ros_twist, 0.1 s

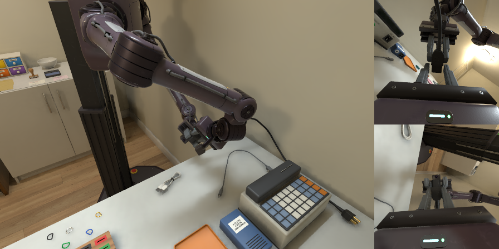R 366 -272 138, -43 67 -61, -65 23 72, 25. L 343 -271 117, 5 -93 35, -65 24 72, 35. Camera 351 -916 617, -3 83 -55, 100 2 -2

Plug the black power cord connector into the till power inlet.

right_twist: {linear: {x: 0.000, y: 0.000, z: 0.000}, angular: {x: 0.00, y: 0.00, z: 0.00}}
right_gripper: {position: 0.000}
left_twist: {linear: {x: -0.009, y: 0.002, z: 0.000}, angular: {x: 0.02, y: 0.02, z: 0.00}}
left_gripper: {position: 0.000}
